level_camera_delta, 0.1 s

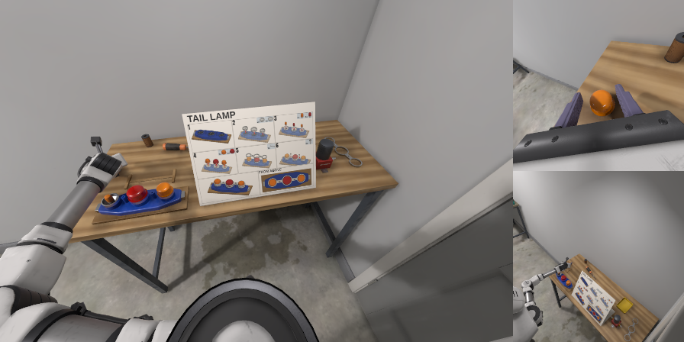R -570 493 510, -61 55 57, 69 1 72, 60. Base. Camera 538, 0 71 70, 100 0 0

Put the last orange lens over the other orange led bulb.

R499514501 B500500500
